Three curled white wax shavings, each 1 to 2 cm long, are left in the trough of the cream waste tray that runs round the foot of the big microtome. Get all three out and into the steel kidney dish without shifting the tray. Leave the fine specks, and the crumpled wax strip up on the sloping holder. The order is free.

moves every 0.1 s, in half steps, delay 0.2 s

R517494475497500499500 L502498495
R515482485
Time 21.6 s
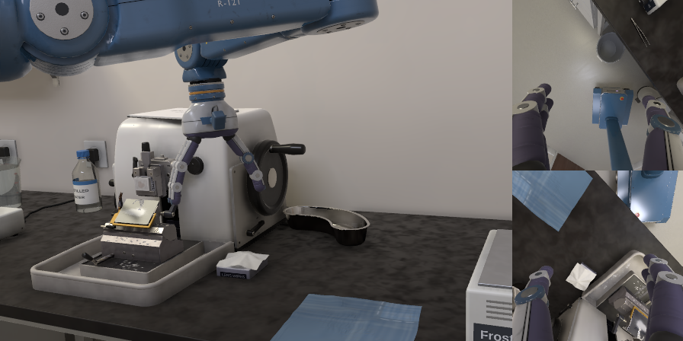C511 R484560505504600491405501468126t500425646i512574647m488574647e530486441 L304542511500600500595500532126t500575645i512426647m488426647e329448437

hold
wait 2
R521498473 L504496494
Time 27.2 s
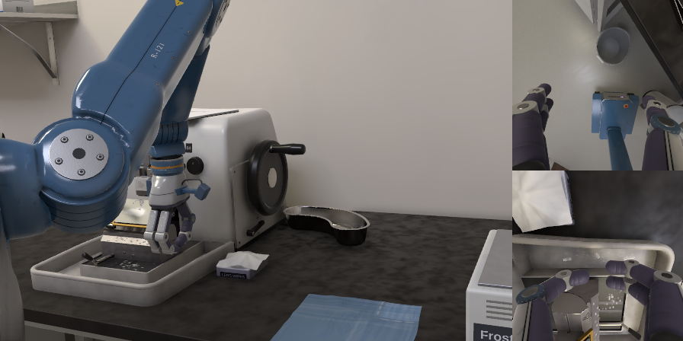C511 R461592528499600501458501409021t500481629i512518630m488518630e486481463 L304582511500600499595500532126t500575645i512426647m488426647e328489437

R505544496
R506540493500502500500
R508534492
R508526492
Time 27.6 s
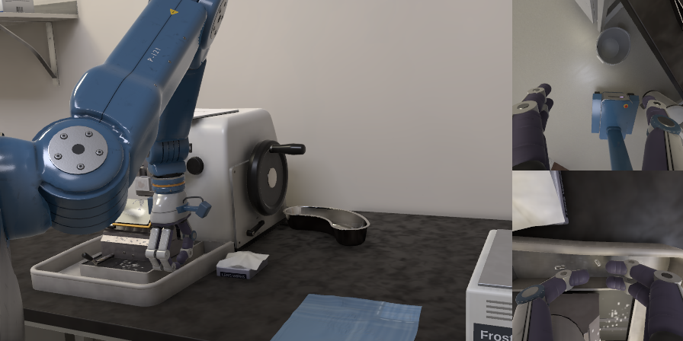C511 R461601528500600500459500409021t500481629i512518630m488518630e483485468 L304582512500600499595500532126t500575645i512426647m488426647e328489437

R506520493
hold
R505506491t500500501i500500501m500500501
hold
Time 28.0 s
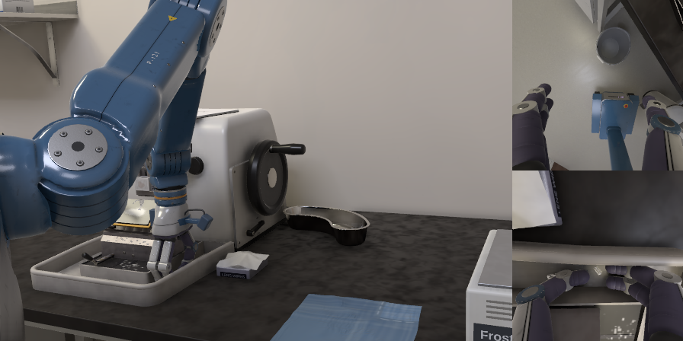C511 R461606528500600500458500409020t500481629i512518630m488518630e482488471 L304582511500600500595500532126t500575645i512426647m488426647e328489437

R506506493
Ri500501502m500501502
Rt500504501i500496501m500496501
hold
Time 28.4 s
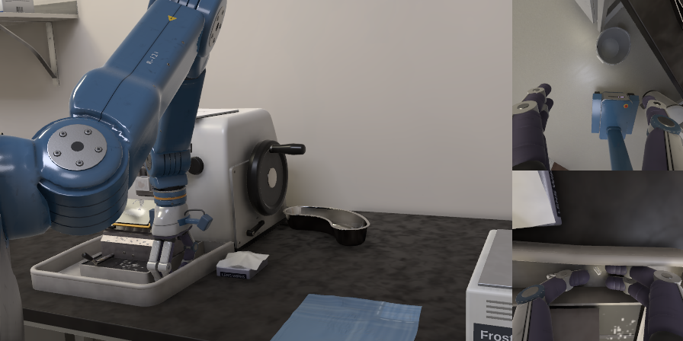C511 R461606528500600500458500409019t500481629i512517630m488517630e482488471 L304582511500600500595500532126t500575645i512426647m488426647e328489437

Rt500504501i500496501m500496501
Rt500503501i500496501m500496501
Ri500496501m500496501
Rt500503501i500496501m500496501
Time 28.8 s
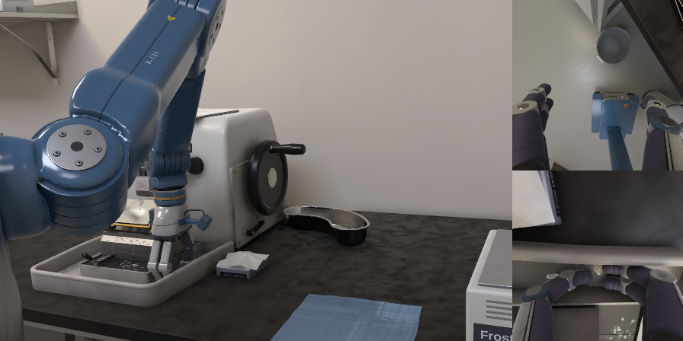C511 R461606528500600500458500409011t500485629i512514630m488514630e482488471 L304582511500600500595500532126t500575645i512426647m488426647e328489437

Rt500503501i500496501m500496501
Rt500503501i500496501m500496501
Rt500503501i500496501m500496501
Rt500503501i500496501m500496501
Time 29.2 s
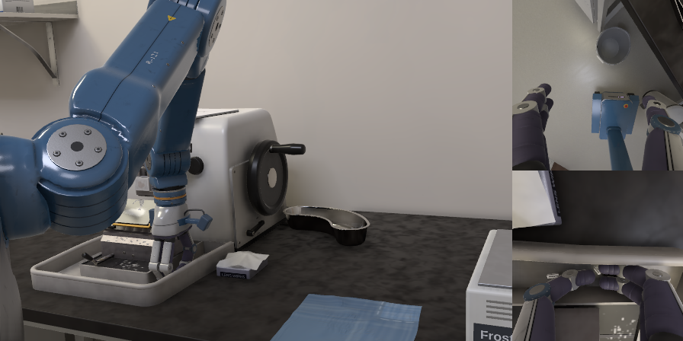C511 R461606528500600500458500409003t500489629i512509630m488509630e482488471 L304582511500600500595500532126t500575645i512426647m488426647e328489437

Rt500501501i500500501
Rt500500499i500499500m500501500
Rt500501499i500499499m500501499
hold
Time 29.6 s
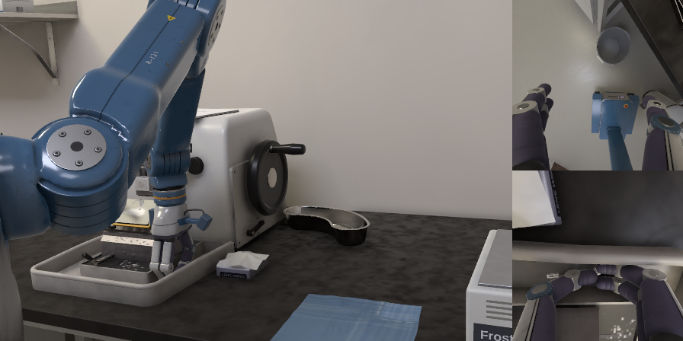C511 R461606528500600500458500409000t500491629i512507630m488504630e482488471 L304582511500600500595500532126t500575645i512426647m488426647e328489437

Rt500502500i500498500m500500501
hold
R506502493
R506496493
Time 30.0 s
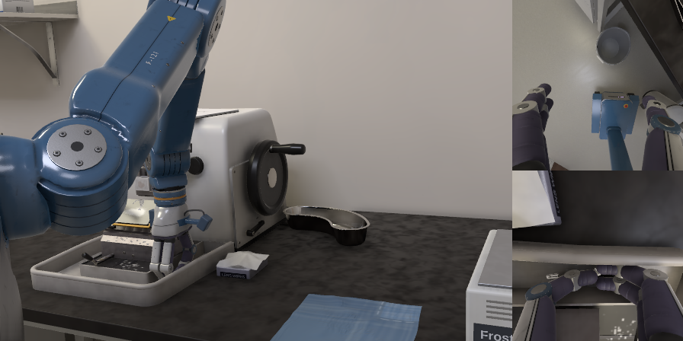C511 R461606528500600500458500409000t500491628i512507629m488505629e482488471 L304582511500600500595500532126t500575645i512426647m488426647e328489437

R506484493
R506466493i500497499m500499500
R506450493i500496498
R506436493 L501498493
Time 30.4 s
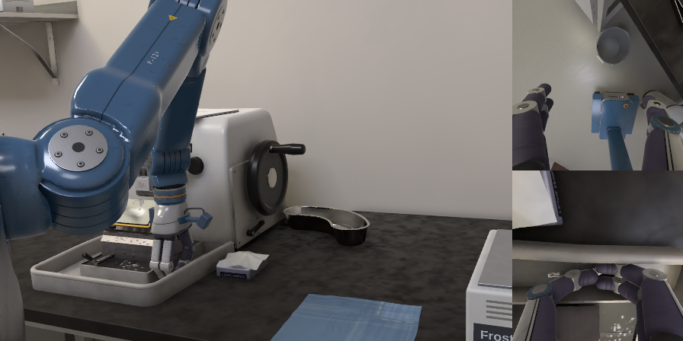C511 R461604528500600500458500409000t500492628i512507630m488505630e482488470 L304582512500600499595500532126t500575645i512426647m488426647e328489437

R506434493t500502499m500499499
R506456493
hold
hold
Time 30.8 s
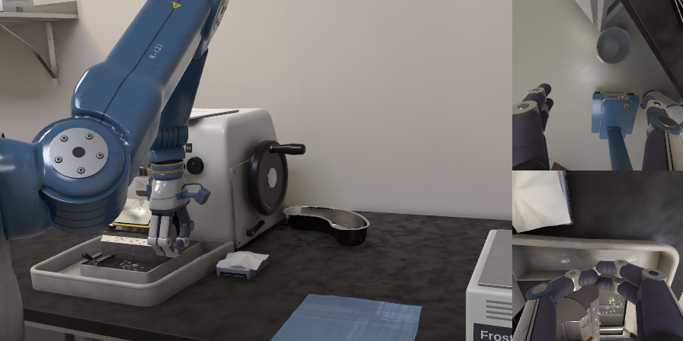C511 R461592528499600500458500409000t500492628i512506630m488504630e485482465 L304582511500600499595500532126t500575645i512426647m488426647e328489437

hold
hold
hold
R507496490
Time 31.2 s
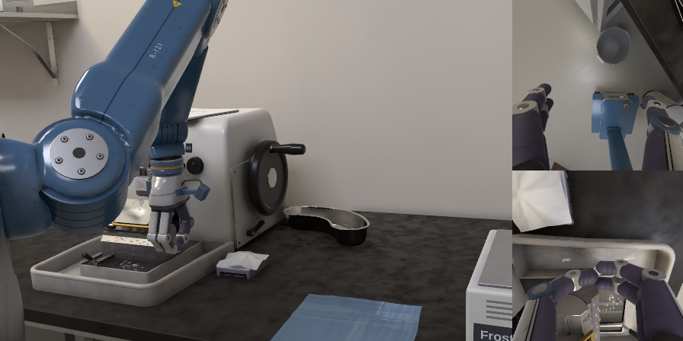C511 R461592528500600500458500409000t500492628i512506630m488504629e485482464 L304582511500600499595500532126t500575645i512426647m488426647e328489437

R509496490
hold
hold
hold
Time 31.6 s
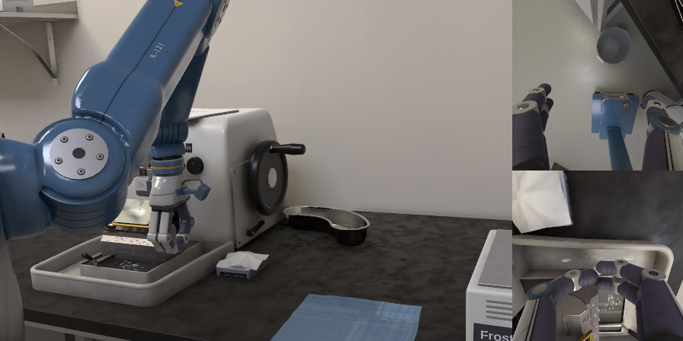C511 R461592527499600500458500409000t500492628i512506630m488504629e486482464 L304582511500600499595500532126t500575645i512426647m488426647e328489437

R527494497503498497500
R554490498507494495500
R579486500508488494500
R594482504512484493500
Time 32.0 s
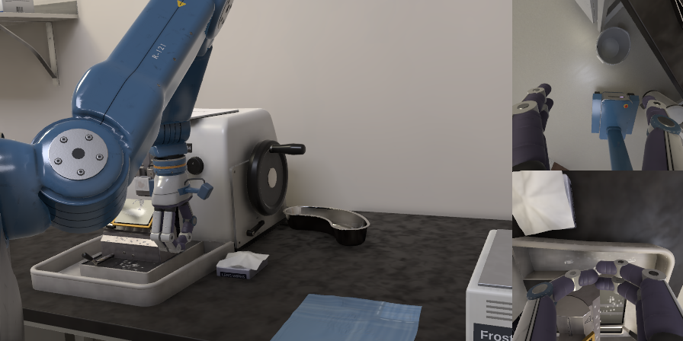C511 R464591528501600501459502409000t500492628i512506630m488503629e487482463 L303582511501600499595500532126t500575645i512426647m488426647e328489437

R603482511515480489500
R613482518519478487500
R611482523521476484500
R610484526522474481500
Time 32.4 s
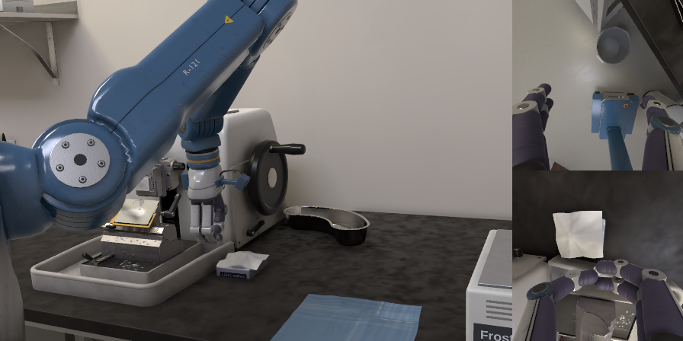C511 R481588531505599511472512405000t500492628i512506630m488503629e505488456 L304582511500600499595500532126t500575645i512426647m488426647e328489437

R604486528519474479500t500501500i500495497
R601486532519474479500
R599486535520474476500
R593490538520474476500
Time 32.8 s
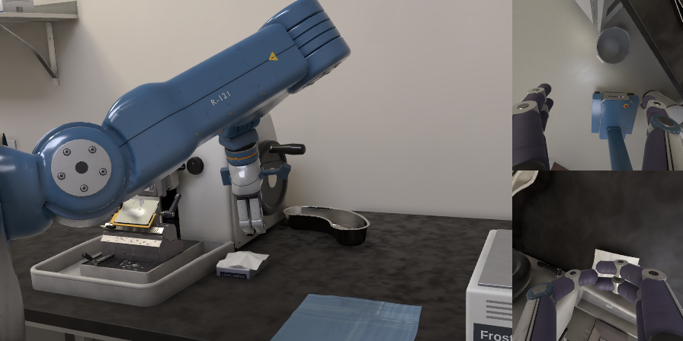C511 R502586540513595527492528404000t500492629i512506630m488503629e520501448 L304582511500600499595500532126t500575645i512426647m488426647e328489437

R591490543519474474500
R588492546519474474500
R585492554521476473500
R583494559521478473500
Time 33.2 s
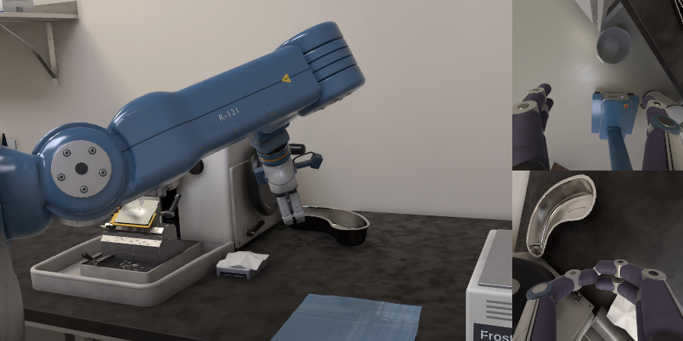C511 R520585551521588543515540410000t500492629i512506630m488503629e524509446 L304582511500600499595500532126t500575645i512426647m488426647e328489437

R582498567518478472500
R575500570516478473500
R561502569515480476500
R548502560513486481500
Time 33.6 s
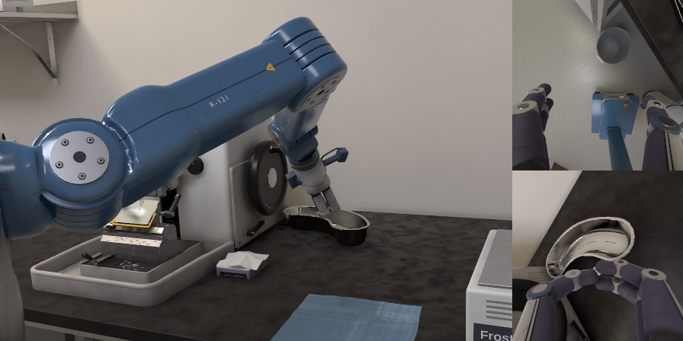C511 R536585566528578557536546419000t500492629i512506630m488503629e519508453 L304582511500600500595500532126t500575645i512426647m488426647e328489437

R537506549511490484500
R526510539508492488500
R512506521507494490500
hold
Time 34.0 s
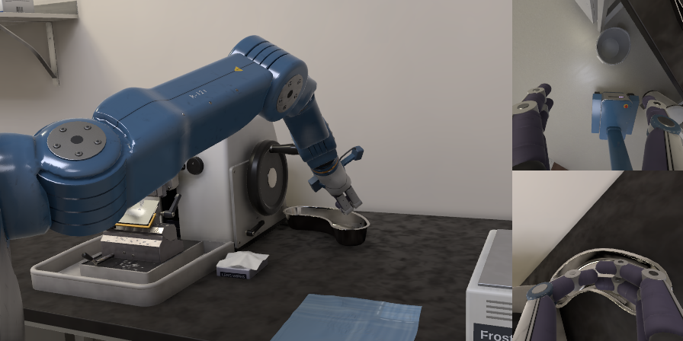C511 R547587580531570564549546426000t500492629i512506630m488503629e508512467 L304582511500600500595500532126t500575645i512426647m488426647e328489437

hold
R495492483
hold
R494498485498496495500
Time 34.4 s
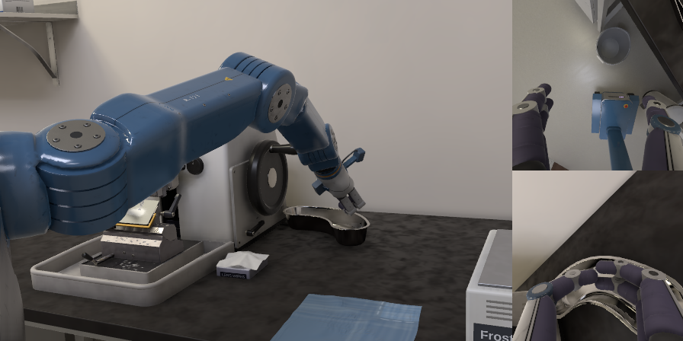C511 R548588584531568567552546428000t500492629i512506630m488503629e504516472 L304582511500600499595500532126t500575645i512426647m488426647e328489437

R491502484495488489500
R488504483494484485500
R488506483493484484500
R491514484495490489500
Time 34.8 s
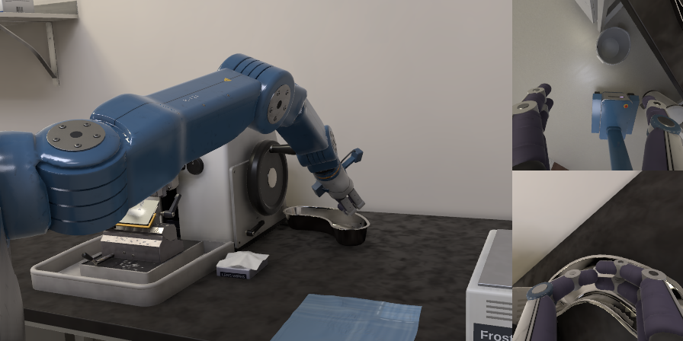C511 R548590584531568567558542430000t500492629i512506630m488503629e503517472 L304582511500600499595500532126t500575645i512426647m488426647e328489437

R494522485
R495528485
R495526485
R494522481501500497500
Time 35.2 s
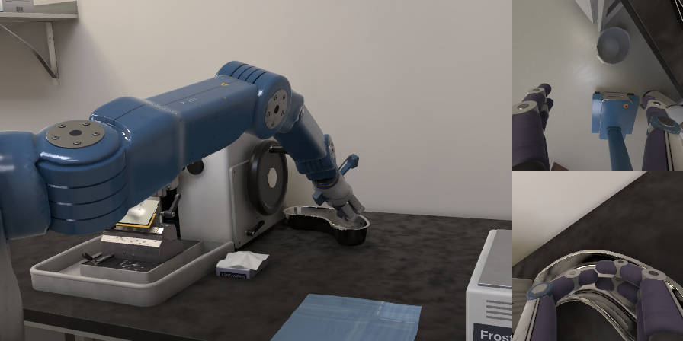C511 R547594584531568567565537433000t500492629i512506630m488503629e502519473 L304582511500600499595500532126t500575645i512426647m488426647e328489437

R494514481
R495504483
hold
hold
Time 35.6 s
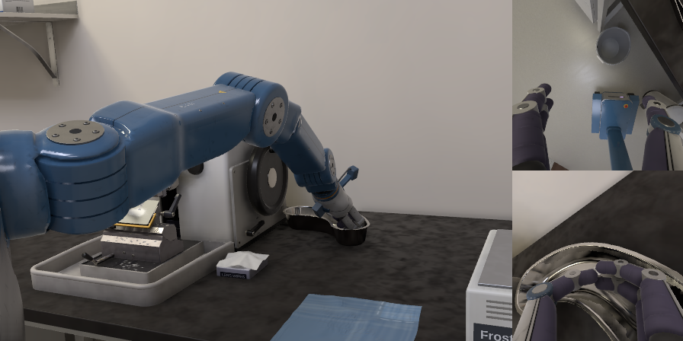C511 R547600584531567567565536433000t500492629i512506630m488503629e501523475 L304582511500600499595500532126t500575645i512426647m488426647e328489437

hold
R496492482
Rt500501500i500496497
Ri500498499
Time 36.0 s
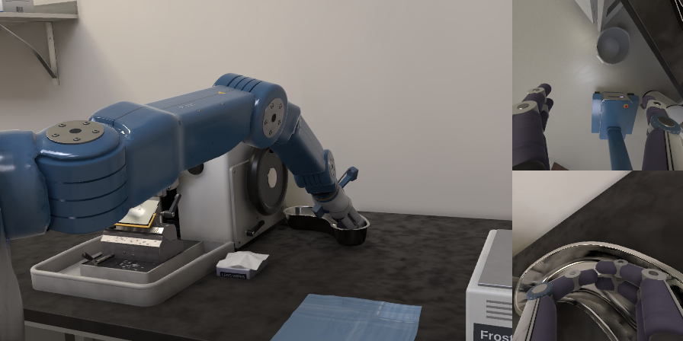C511 R547600584531567567565536433000t500492629i512506630m488503629e501523475 L304582511500600499595500532126t500575645i512426647m488426647e328489437

Rt500499500i500501500m500501500
Rt500497500i500503500m500503500
Rt500495500i500505500m500505500
Rt500492500i500508500m500510501
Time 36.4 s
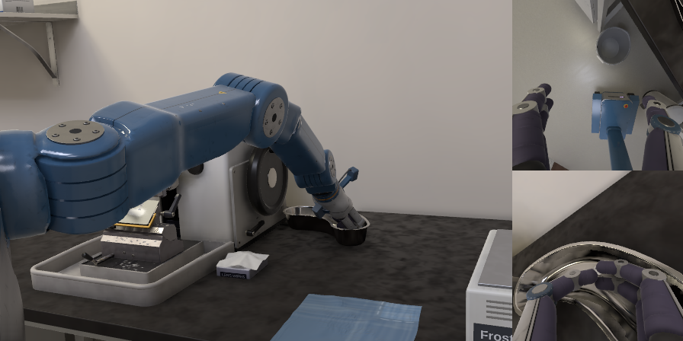C511 R547600584531567567565536433000t500491629i512507631m488504629e501523475 L304582511500600499595500532126t500575645i512426647m488426647e328489437

Rt500495500
hold
Rm500503501
Rt500500501
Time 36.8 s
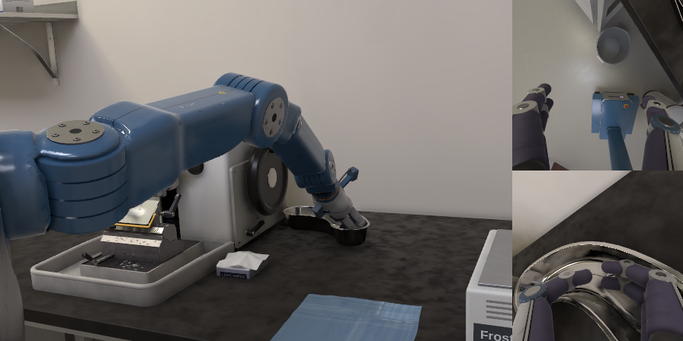C511 R547600584531567567565537433012t500484629i512514631m488513630e501523475 L304582511500600499595500532126t500575645i512426647m488426647e328489437

R495490485
R498476486m500501500
R498456486
R497442484
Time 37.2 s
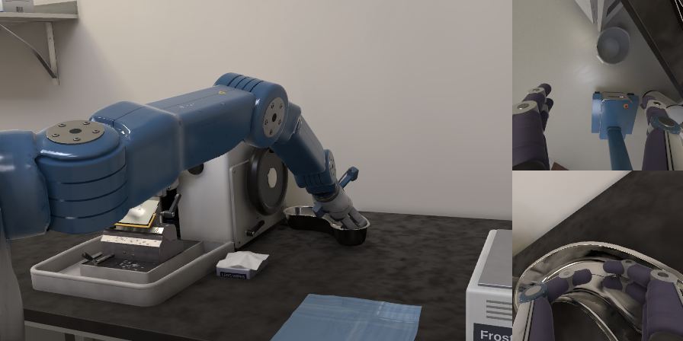C511 R547600584531567567565536433014t500484630i512515631m488514631e501523475 L304582511500600499595500532126t500575645i512426647m488426647e328489437

R495436483
R496452482
R496476482
hold
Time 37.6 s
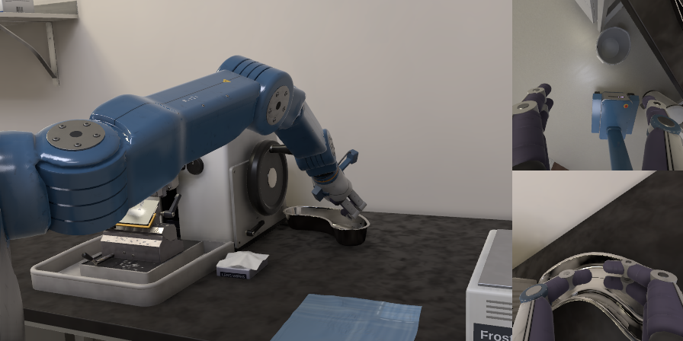C511 R547589584531567567565537434014t500484630i512515631m488515631e503517472 L304582511500600499595500532126t500575645i512426647m488426647e328489437

hold
hold
hold
R494492481
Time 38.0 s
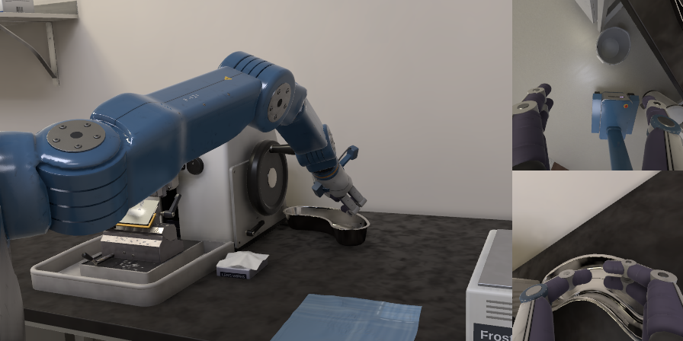C511 R547589584531567567565536433014t500484630i512515631m488515631e504516472 L304582511500600499595500532126t500575645i512426647m488426647e328489437

R492492482
R492492482
hold
hold
